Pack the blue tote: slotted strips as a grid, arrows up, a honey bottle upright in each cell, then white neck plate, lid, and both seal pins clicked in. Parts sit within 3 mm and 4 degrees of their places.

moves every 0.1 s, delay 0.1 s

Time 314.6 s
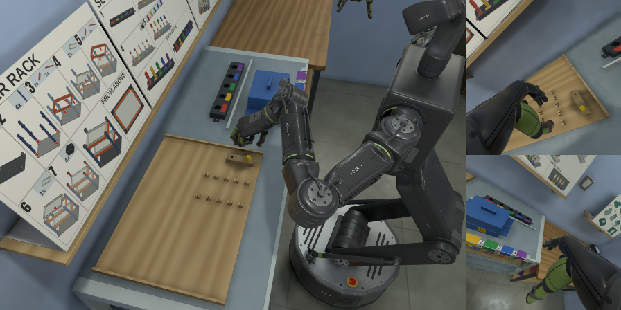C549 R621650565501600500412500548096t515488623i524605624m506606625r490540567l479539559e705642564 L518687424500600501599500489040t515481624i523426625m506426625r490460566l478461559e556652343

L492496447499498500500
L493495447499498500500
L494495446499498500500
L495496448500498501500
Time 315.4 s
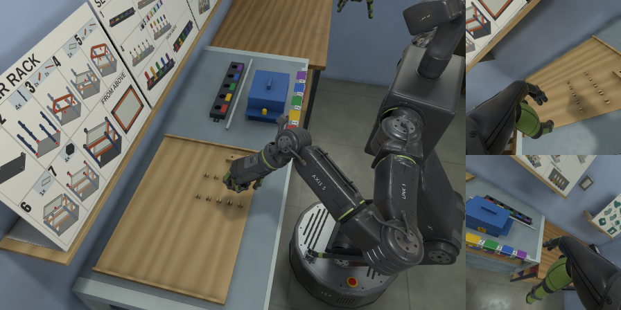C549 R621649564501600500412500548096t515488623i524605624m506606625r490540567l479539559e705642564 L514684385500600500600500493040t515481624i523426625m506426625r490460566l478461559e586654326

hold
hold
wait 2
L499500501
L498500502
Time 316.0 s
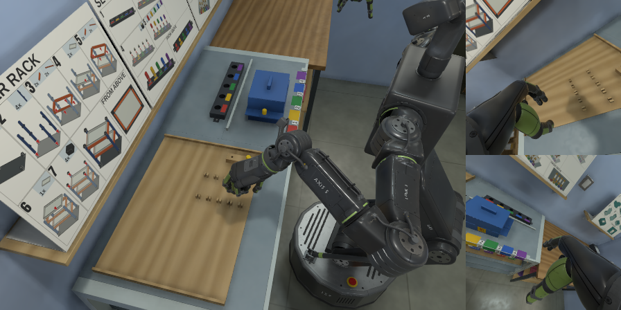C549 R621649564501600500412500548096t515488623i524605624m506606625r490540567l479539559e705642564 L514684384500600500600500494040t515481624i523426625m506426625r490460566l478461559e587654326

hold
hold
L500500500
hold
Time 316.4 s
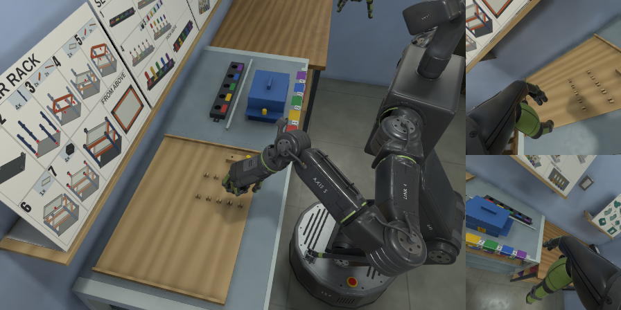C549 R621649565501600500412500548096t515488623i524605624m506606625r490540567l479539559e705642564 L514684384500600500600500494040t515481624i523426625m506426625r490460566l478461559e587654326

R494502501t500510501i500486501m500489500e501493498
R481508503t500512501i500485501m500488500e499482497
R477509504t500513501i500487500m500488500e496478497
R485506502t500512500i500489500m500488500
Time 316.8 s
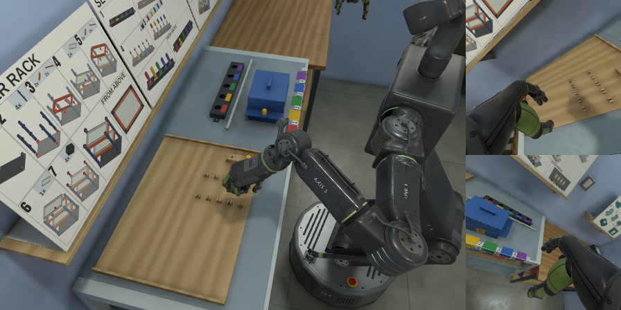C549 R615652565501600500412501548078t515499624i524591625m506595625r490540567l479539559e705636563 L514684384500600500600500494040t515481624i523426625m506426625r490460566l478461559e587654326

Rt500513500i500488500m500488500
Rt500512500i500488500m500488500
Rt500512500i500488500m500488500
Rt500511500i500490500m500488500
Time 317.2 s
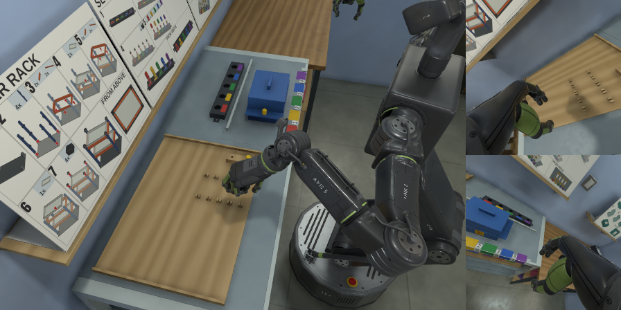C549 R614653565501600500412500548050t515514624i524576625m506580625r490540567l479539559e704635563 L514684384500600500600500494040t515481624i523426625m506426625r490460566l478461559e587654326

Rt500510500i500495500m500489500
R499499501t500504500i500496500m500495500
Rt500503500m500497500
R500499501t500501500
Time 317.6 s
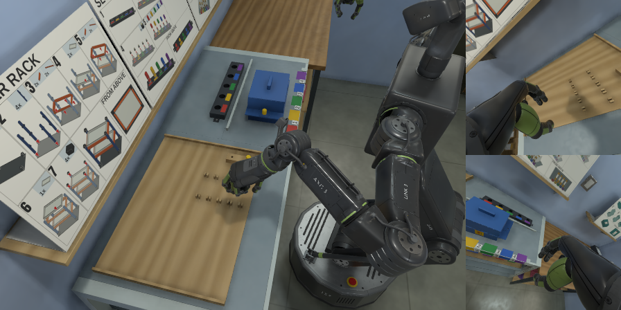C549 R614652565501600500412500548034t515522624i524570626m506571625r490540567l479539559e704635563 L514684384500600500600500494040t515481624i523426625m506426625r490460566l478461559e587654326

Rt500508498i499495499m500495498r500501498l500500499
Rt500502500i500499500m500498500r500501499l500501500
Ri500501500m501500500l500500501
R499500501m500502501r500500501l500500501
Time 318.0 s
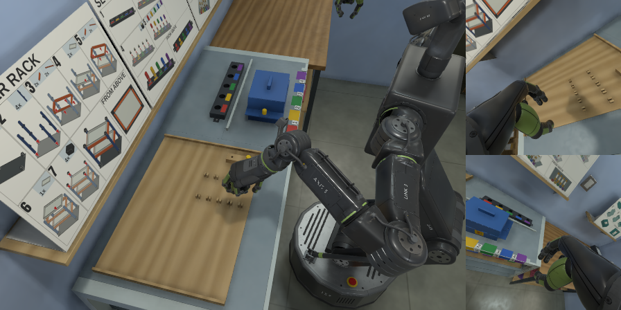C549 R614652566501600500412500548027t515525624i524568625m506568625r490541565l479539559e704635563 L514684384500600500600500494040t515481624i523426625m506426625r490460566l478461559e587654326

R498501502499500501500
R496503504497500502500m500501500
R494505505496500503500
R492507506494500504500
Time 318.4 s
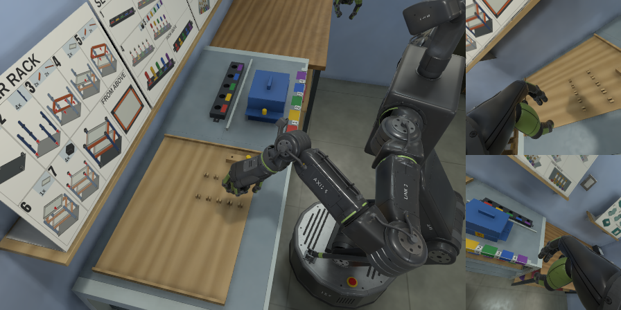C549 R613653566499600498412500548030t515524624i524569625m506569625r490540566l478539560e704637564 L514684384500600500600500494040t515481624i523426625m506426625r490460566l478461559e587654326

R489508507493500505500
R486511508492500505500
R482513508491500505500
R478515507490499506500e485524509
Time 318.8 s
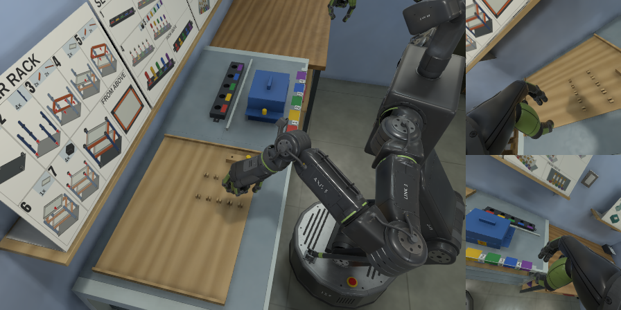C549 R608658569492599487412499548030t515524624i524569625m506569625r490540566l478539560e700646568 L514684384500600500600500494040t515481624i523426625m506426625r490460566l478461559e587654326

R474517505489499506500e479530511 Le500500499
R469519502489498506500
R463520498489497505500e467532511
R459522492489495505500e463532509 Le499501500
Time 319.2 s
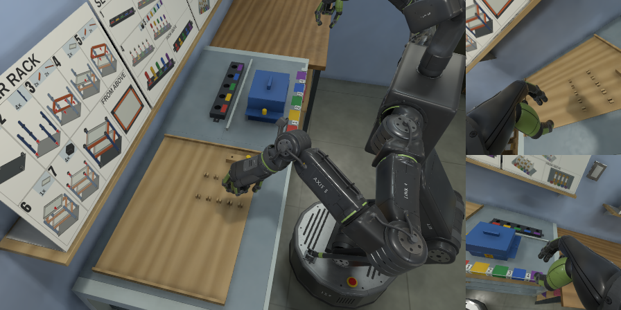C549 R595665569484594470411500546030t515524624i524569625m506569625r490540566l478539560e691658572 L514684384500600500600500494040t515481624i523426625m506426625r490460566l478461559e587654326

R455521486489494504500e458529507
R450521480489494503500e455526504
R447521473491493503500e450524501
R444519464493491502500e446521498
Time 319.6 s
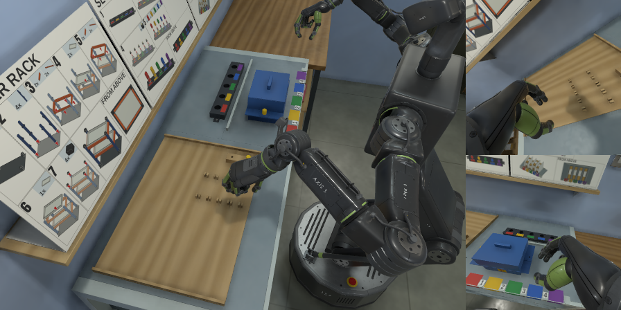C549 R572676560484586452407502536030t515524624i524569625m506569625r490540566l478539560e668674575 L514684384500600500600500494040t515481624i523426625m506426625r490460566l478461559e587654326

R444517456494490501500e443517494
R444514448496489501500e441511490
R446512442499488501500e440506486
R450510436501488500500e441500483
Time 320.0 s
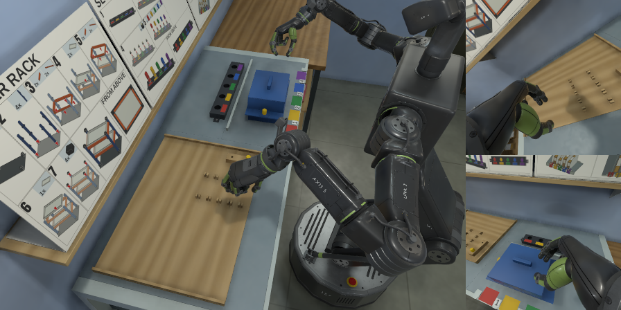C549 R548683538492583445402504519030t515524624i524569625m506570625r490540566l478539560e642679570 L513685384500600500600500494040t515481624i523426625m506426625r490460566l478461559e587654326

R455508431503487500500e441497478
R460506428505487500500e444491475
R466505427507487501500e447486472
R472505427509488502500e451485469
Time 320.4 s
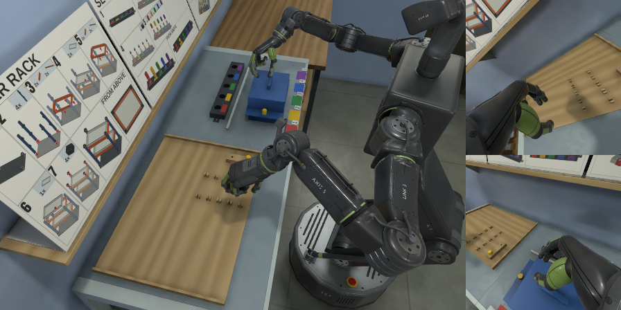C549 R531686507504587451400504500030t515524624i524569625m506570625r490540566l478539560e617675560 L513685384500600500600500494040t515481624i523426625m506426625r490460566l478461559e587654326

R478506429510488502500e455484466
R483505433511489502500e460481465
R488505439512490503500e465480465
R491506444512490504500e470481465
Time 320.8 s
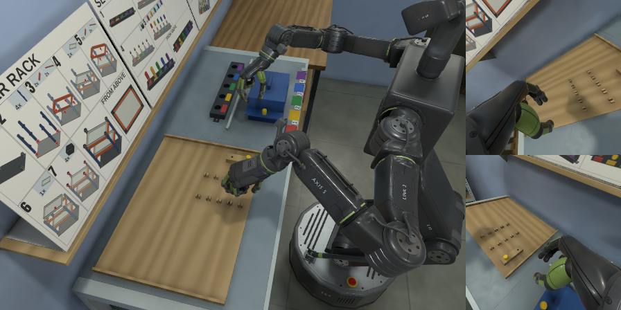C549 R522690478509594467402503483030t515524624i524569625m506570625r490540566l478539560e600667544 L513685384500600500600500494040t515481624i523426625m506426625r490460566l478461559e587654326

R494506449512491504500e475481466
R497505454512492505500e479483467
R499505460511492505500e483483470
R500505466510493504500e487485473
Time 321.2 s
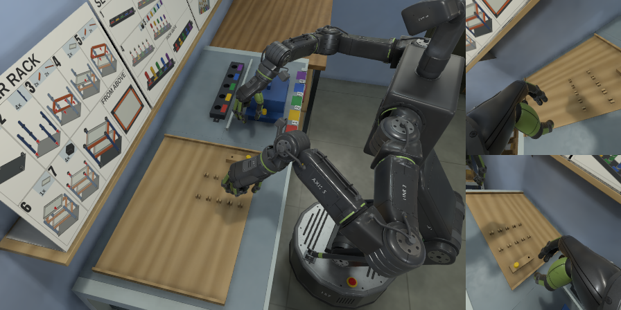C549 R520693461507598483404501472030t515524624i524569625m506570625r490540566l478539560e592661533 L513685384500600500600500494040t515481624i523426625m506426625r490460566l478461559e587654326

R500505472509495504500e488488473
R501503477508496504500e491491477
R501502483506496503500e495492484
R502502489504497502500
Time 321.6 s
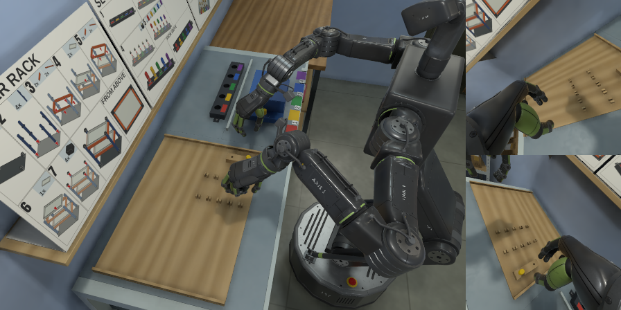C549 R520695450502600497407501464030t515524624i524569625m506570625r490540566l478539560e587656523 L513685384500600500600500494040t515481624i523426625m506426625r490460566l478461559e587654326

R502500493503498502500
hold
R501499499
hold
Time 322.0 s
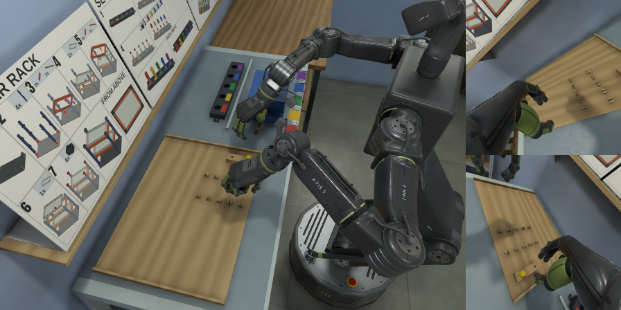C549 R519695447500600500407500462030t515524624i524569625m506570625r490540566l478539560e586654519 L513685384500600500600500494040t515481624i523426625m506426625r490460566l478461559e587654326

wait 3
R502498501
R503498501
hold
hold
R502500500
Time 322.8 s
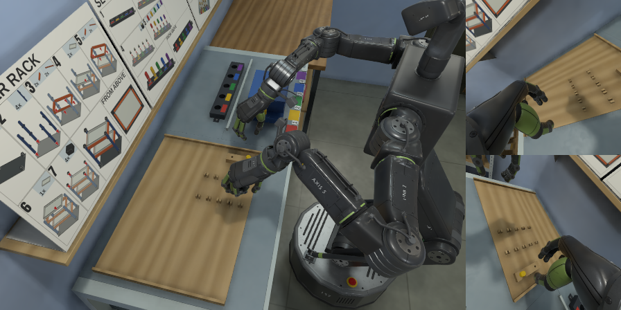C549 R520695447500600500407500462030t515524624i524569625m506570625r490540566l478539560e586654520 L513685384500600500600500494040t515481624i523426625m506426625r490460566l478461559e587654326

R502510500e499500499
R501521501e500503500
R501528501
R501531501500501500500
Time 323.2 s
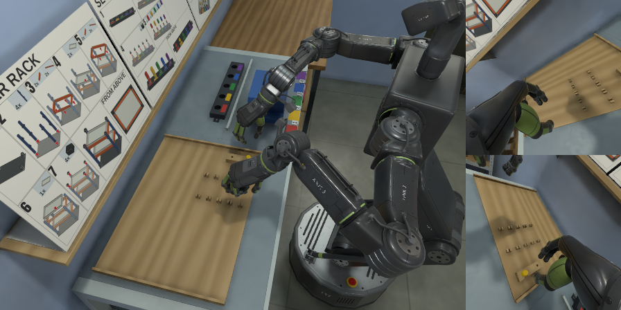C549 R520702447500600500408500462030t515524624i524569625m506570625r490540566l478539560e586655520 L513685384500600500600500494040t515481624i523426625m506426625r490460566l478461559e587654326

R501529501
R501524500
R502513500
R502504500
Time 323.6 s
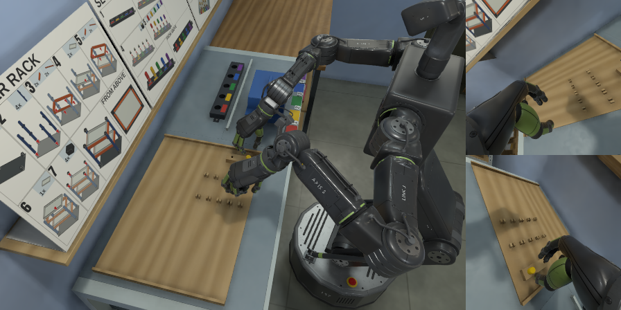C549 R520713447500600500407500463030t515524624i524569625m506570625r490540566l478539560e587662520 L513685384500600500600500494040t515481624i523426625m506426625r490460566l478461559e587654326

hold
hold
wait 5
R501506502
R502513504500500501500
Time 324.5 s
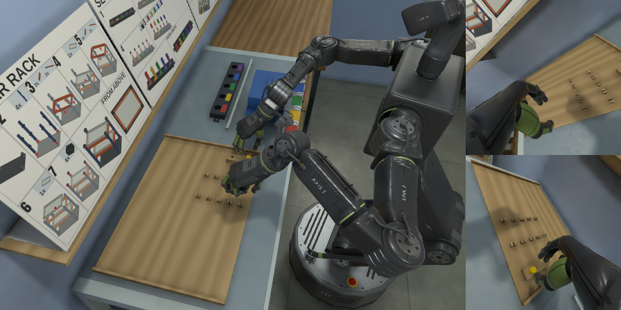C549 R520714447500600500407500463030t515524624i524569625m506570625r490540566l478539560e587663520 L513685384500600500600500494040t515481624i523426625m506426625r490460566l478461559e587654326

R502517504
R501517502
R501516501
R501514500
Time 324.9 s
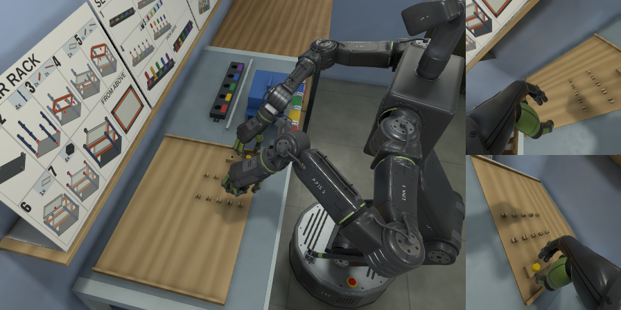C549 R520722448500600500407500462030t515524624i524569625m506570625r490540566l478539560e588668520 L513685384500600500600500494040t515481624i523426625m506426625r490460566l478461559e587654326

R501508501
hold
hold
Rt500506500i500495500m500494500
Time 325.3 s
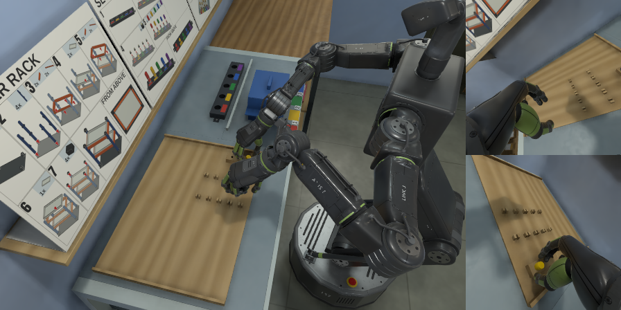C549 R520725448500600500407500462030t515524624i524569625m506570625r490540566l478539560e588669520 L513685384500600500600500494040t515481624i523426625m506426625r490460566l478461559e587654326

Rm500490500
Ri500495500m500495500
Rt500505500i500495500m500495500
Rt500504500i500495500
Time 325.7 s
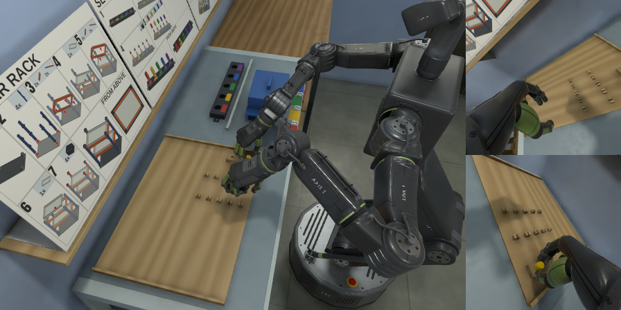C549 R520725448500600500407500462017t515531625i524563626m506562625r490540566l478539560e588669520 L513685384500600500600500494040t515481624i523426625m506426625r490460566l478461559e587654326

Rt500503499i500498499m500498499
Rt501512496i499494498m499494497r500500498l501500498
Rt502520493i498491497m499490496r500500497
Rt502521492i498489497m499490496l501500497
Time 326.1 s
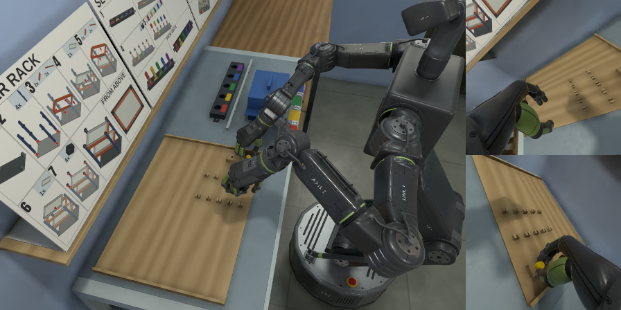C549 R520725448500600500407500462010t515535624i524561625m506559624r490540565l479539558e588669520 L513685384500600500600500494040t515481624i523426625m506426625r490460566l478461559e587654326

Rt502522492i498488496m500490496r500500497l501500497
Rt502520493r500500497
Rt502518493i498489496m500491496r500500497l501500498
Rt501515495i499491497m500493497r500500497l500500498
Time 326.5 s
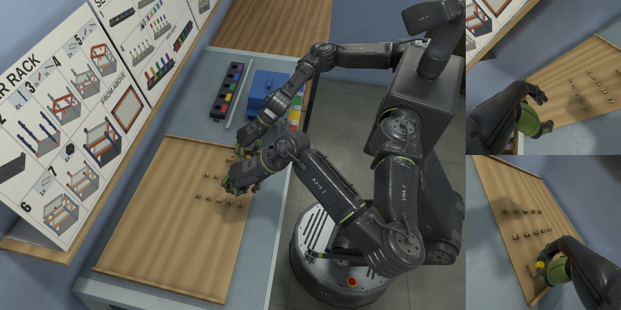C549 R520725448500600500407500462009t515535624i524561625m506558625r490540562l479539556e588669520 L513685384500600500600500494040t515481624i523426625m506426625r490460566l478461559e587654326

R502497500t501511497i499493498m500494498l500500498
R502487500t500509497i499494498m500495498r500501497l500500498
R501474501t500508497m500496498l500501498
R501460501500502500500t500507498i499495499m500497499
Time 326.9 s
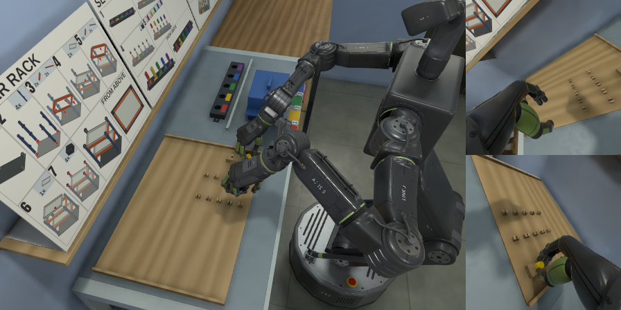C549 R520720448499600500407499462010t515534624i524560625m506558625r490541558l479539553e588666521 L513685384500600500600500494040t515481624i523426625m506426625r490460566l478461559e587654326

R502451500499504500500i499496499r499501498l500501499
R503447500499505500500t501509498i499495499l500501499
R503446502500506500500t501508497i499495498e498460499 Le500500500
R505447509500506501500t501507498r500502499l500501499e501459503
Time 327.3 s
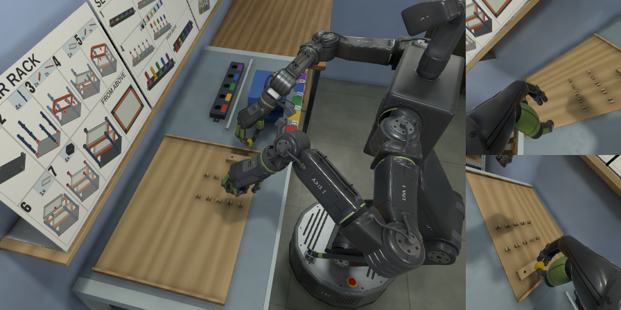C549 R520701448499600499405499468011t515534624i524561626m507559625r490541557l478541552e587659521 L513685384500600500600500494040t515481624i523426625m506426625r490460566l478461559e587654326

R507453520500507501500t501506499i499496499e506473513 Le500500499
R511469536499507500500t501507498r500501500
R513480547499506500500t501509497i499495498
R515492553500506500500t501508498i499496499
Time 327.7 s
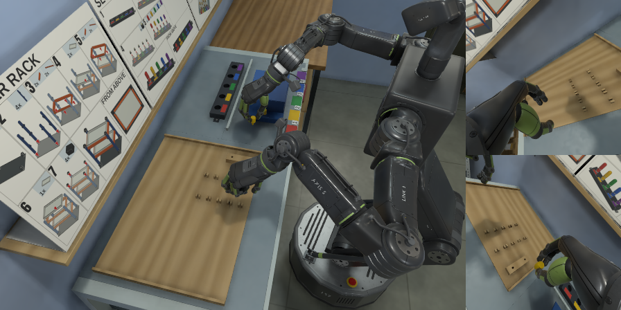C549 R524684462498600498402498479011t515534624i524560626m507559625r490543556l478542551e591647532 L513685384500600500600500494040t515481624i523426625m506426625r490460566l478461559e587655326

R516497554500506501500t500506499
R516499552500506501500t500507498e525501537
R516499552500505500500i499495498e528501536
R516499553500505500500t501505498i500497499m500498499l500500501e530501534
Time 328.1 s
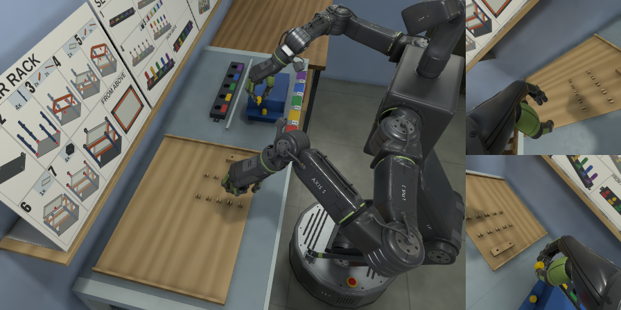C549 R530683485497600498401496488011t515534624i524560626m507559625r490543556l478542551e603648549 L513685384500600500600500494040t515481624i523426625m506426625r490460566l478461559e587655326

R515499554500506500500t501504499m500499499r500500501
R515500554500506500500t501505499m500498499r500499502l501499502
R515500553500505500500t501508498i499496499m499497499r500500501l501500501
R516499553500505500500t501509497i499495498l501500500
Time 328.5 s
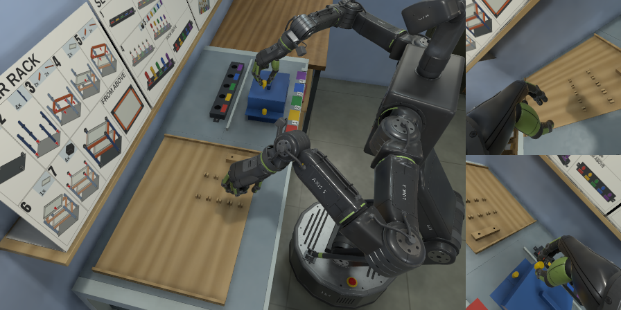C549 R536684508496600498400496496011t515534624i524561626m506559625r490542558l478541553e617650563 L513685384500600500600500494040t515481624i523426625m506426625r490460566l478461559e587654326

R516499552499506501500i499494498m500496498r500501498l500501499
R516499552499506501500t500508498m500496499e536503519
R516500553500506500500t500509498e535501516
R515500553500505500500t501511497i498493498m500495498l500500499e533502513
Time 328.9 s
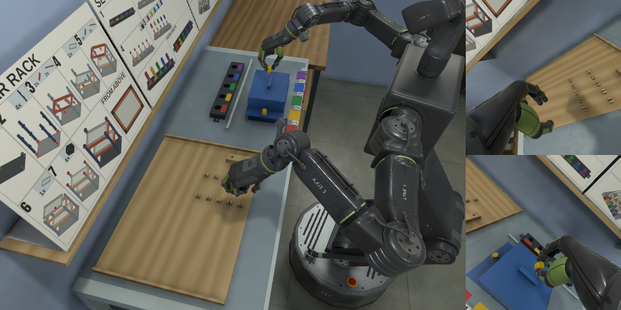C549 R541684528495600497400495504010t515534624i524560625m506558625r490543556l478542552e629651570 L513685384500600500600500494040t515481624i523426625m506426625r490460566l478461559e587654326

R515504553500505500500i498494498e532505511
R514513549500506501500t501508497i499495498m500496498e530508509
R513524543500508501500t501507498i499496499m500497499e526511506
R509537529500508501500t501506498m500498499r500500501l501500501e520516504
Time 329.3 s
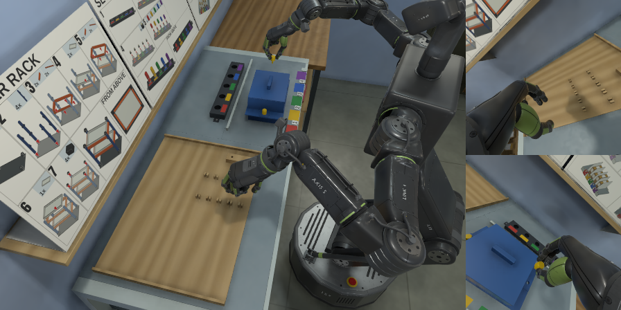C549 R547688549494600498401494512010t515534624i524560625m506558625r490543556l478542551e643653575 L513685384500600500600500494040t515481624i523426625m506426625r490460566l478461559e587655326

R504543513499507501500t501507498e509518501
R501538503t501508498i499495498m500497499e504515500
R500527500500502500500e502509500
R501514500e501504500
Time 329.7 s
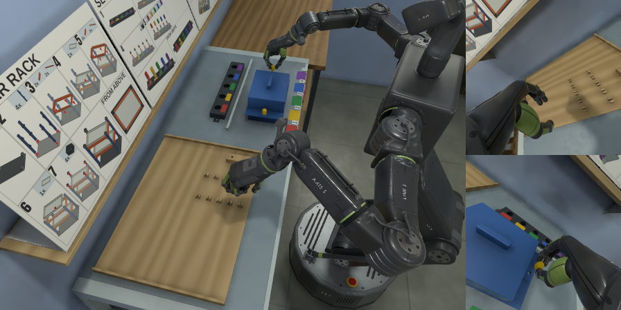C549 R548704555493600497402494520011t515534624i524560625m507558625r490543557l479542552e648660576 L513685384500600500600500494040t515481624i523426625m506426625r490460566l478461559e587655326

R501505500e501502500
hold
hold
hold
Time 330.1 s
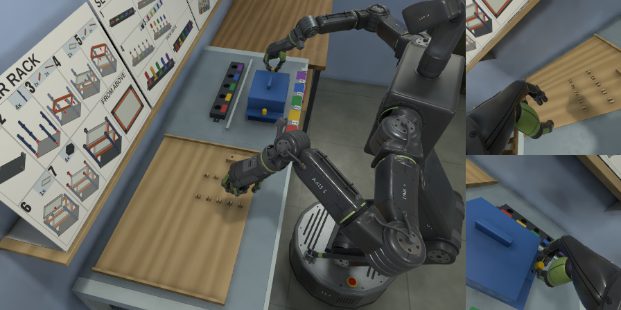C549 R548707555493600498402494521011t515534624i524560625m507558625r490543557l479542552e648661576 L513685384500600500600500494040t515481624i523426625m506426625r490460566l478461559e587654326

hold
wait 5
R502502500501500497500
R503505500502501494500
R503506500502501495500
